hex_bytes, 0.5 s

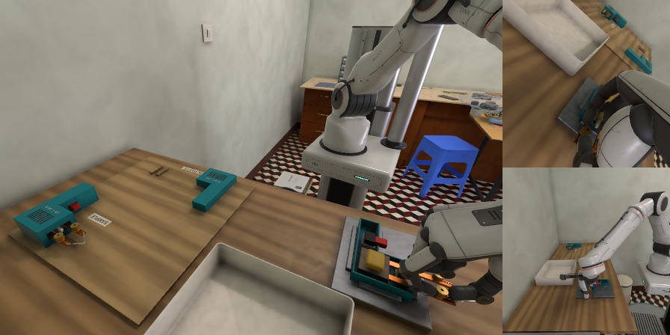R 321 390 237, 0 100 0, -95 0 32, 8, tips 23 46 155, 28 87 157, 9 63 99, -14 58 89, -30 58 80. Base. Camera 433, 0 51 86, 100 0 0

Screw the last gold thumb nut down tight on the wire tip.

800800800800800800FFF7DD89D7ED82276B7E8800800800800800800800800800800800800
